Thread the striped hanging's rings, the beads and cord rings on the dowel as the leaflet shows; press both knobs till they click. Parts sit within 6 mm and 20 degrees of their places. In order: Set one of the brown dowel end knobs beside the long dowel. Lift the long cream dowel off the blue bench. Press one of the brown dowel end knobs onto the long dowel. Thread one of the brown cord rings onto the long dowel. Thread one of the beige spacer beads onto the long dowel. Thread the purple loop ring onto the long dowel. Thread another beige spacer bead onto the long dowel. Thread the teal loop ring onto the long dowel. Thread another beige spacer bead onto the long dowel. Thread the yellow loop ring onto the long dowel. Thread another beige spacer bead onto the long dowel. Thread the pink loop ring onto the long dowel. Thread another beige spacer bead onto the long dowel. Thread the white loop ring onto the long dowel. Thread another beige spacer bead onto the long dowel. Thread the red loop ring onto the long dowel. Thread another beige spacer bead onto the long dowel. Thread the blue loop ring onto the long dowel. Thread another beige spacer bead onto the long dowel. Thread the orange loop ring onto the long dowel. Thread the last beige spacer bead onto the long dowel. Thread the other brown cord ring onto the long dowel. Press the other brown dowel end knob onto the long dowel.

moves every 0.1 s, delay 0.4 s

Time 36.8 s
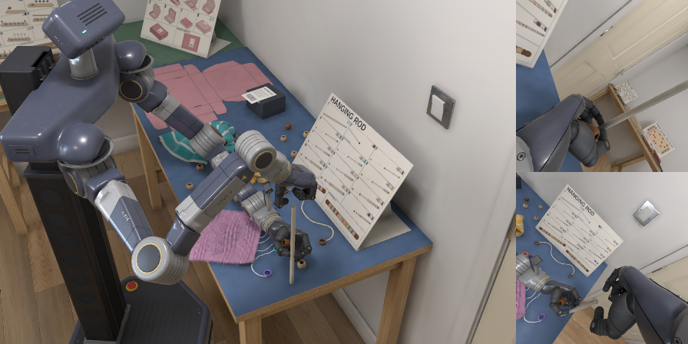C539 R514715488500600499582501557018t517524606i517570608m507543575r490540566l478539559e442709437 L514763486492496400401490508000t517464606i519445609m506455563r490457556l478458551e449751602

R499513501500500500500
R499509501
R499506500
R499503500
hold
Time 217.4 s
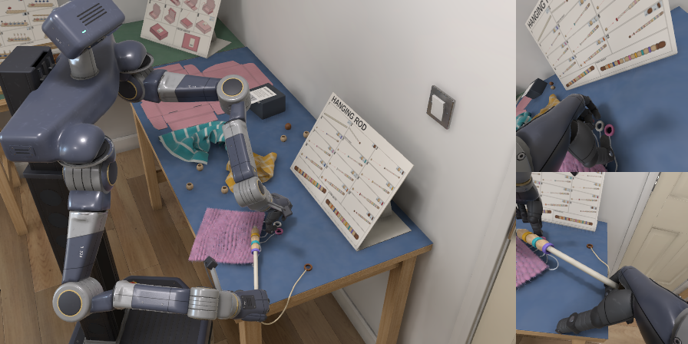C539 R488790469499590543598493517036t560487615i521542562m505533587r490537559l485524569e386753448 L506782536500600500442500419019t517477606i517429607m507457574r490460566l479461559e474698582

L499508502
L499504501
L499502501
hold
hold
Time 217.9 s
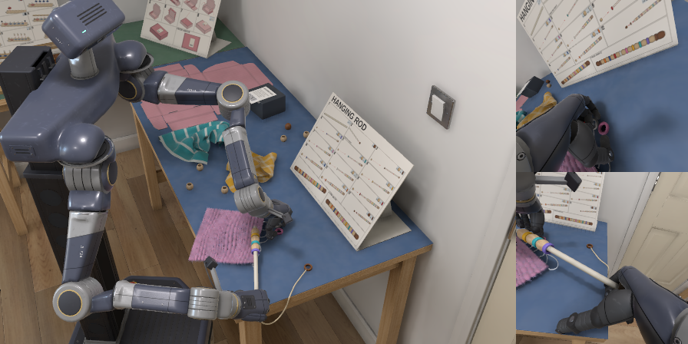C539 R488790469499590543598493517036t560487615i521542562m505533587r490537559l485524569e386752448 L506790536500600500442500419019t517477606i517429607m507457574r490460566l479461559e473702581

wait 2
Lt500496500i500504500
Lt500495500
Li500505500
Li500505500
hold
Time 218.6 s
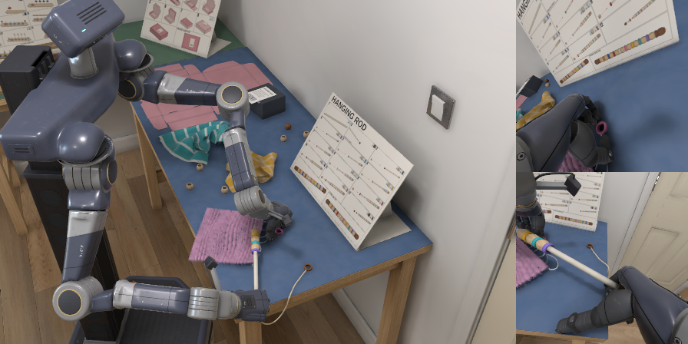C539 R488790469499590543598493517036t560487615i521542562m505533587r490537559l485524569e386752448 L506790536500600500442500419018t517476606i517429607m507457574r490460566l479461559e473702581

Lt500499500i500505500
Lt501498500i501505500
Lt500501500i500501500
Lt500499499i500502499m500500499r500500498l500500499
Lt500497499i500502498m500500497r500500497l500500497
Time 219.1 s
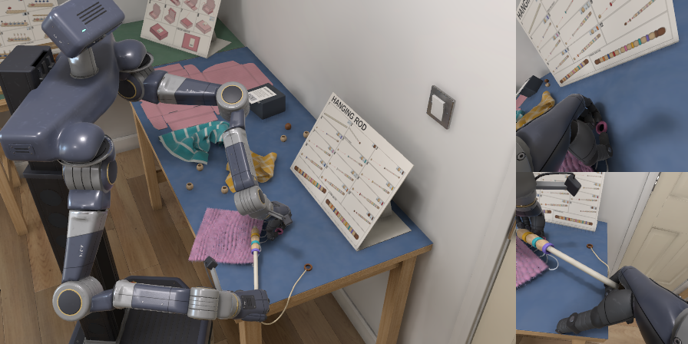C539 R488790469499590543598493517036t560487615i521542562m505533587r490537559l485524569e386752448 L506790536500600500442500419011t517472606i518436608m507457574r490460566l479461559e473702581

Lt500496499i501504498
Lt500496499m500500497r500500497
Li501505498m500500497r500500497l501499498
Lm500500497l501499498
Lm500500497r500500497l501499498
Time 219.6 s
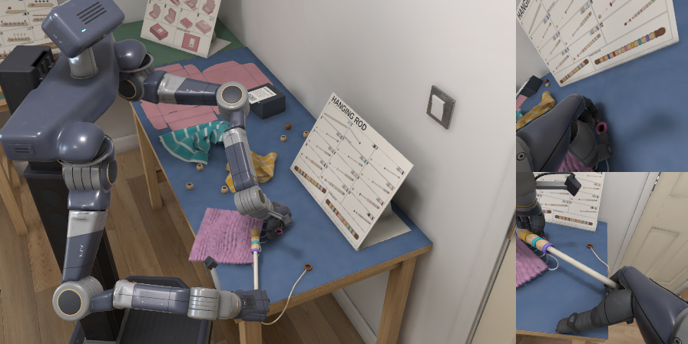C539 R488790469499590543598493517036t560487615i521542562m505533587r490537559l485524569e386752448 L506790536500600500442500419009t517471606i518437608m507457572r490460564l478461557e473702581

L499498501m500500497l500500498
R500499501 L499492501
R500498501501500500500 L499484501499500500500m500499498r500499498l500499498
L498481501495499501500
L496483501492499501500
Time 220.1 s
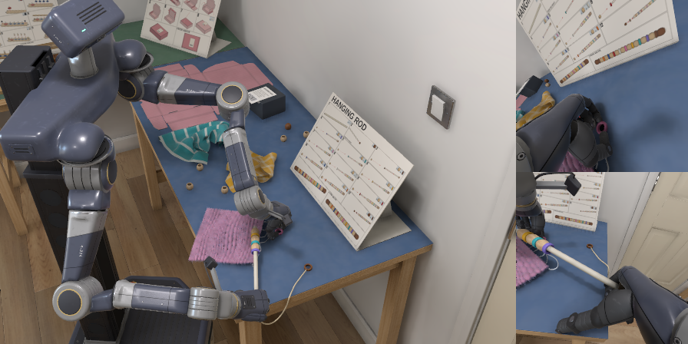C539 R488790469499590543598493517036t560487615i521542562m505533587r490537559l485524569e386752448 L506790536500600500442500419009t518471607i518437608m507457567r490460560l479460554e473702581

L494488501487498501500m500500499r500499499
L493493502484498502500e505493530
Re501501497 L492495502482498502500
L492495501482498502500
L492495501481497502500
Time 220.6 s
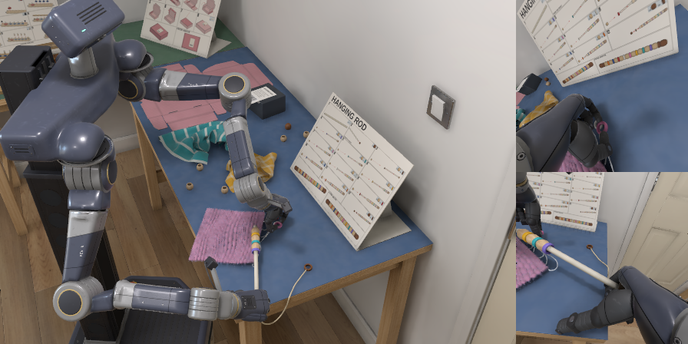C539 R488790469499590544598493517036t560487615i521542562m505533587r490537559l485524569e386752448 L504782536499599488443490418010t518471607i518437608m507456565r490459558l479459552e475697589

L491497501481497503500
L492496501482498503500
L492497501482498502500
L492497501481498502500
L491497501481498502500e489512534
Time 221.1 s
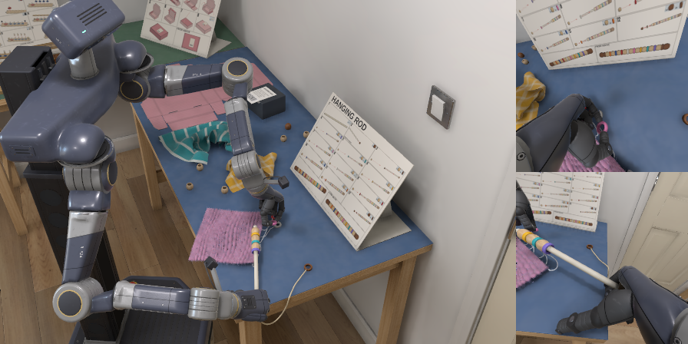C539 R488790470499590544598493517036t560487615i521542562m505533587r490537559l485524569e386753447 L500780535497589455448460424009t518471607i518437608m507456564r490458557l479459552e475697609

L492497501482497502500
L492498500482497502500
L492498500481498502500
L491497500481498502500
L491497500482498502500e480520525
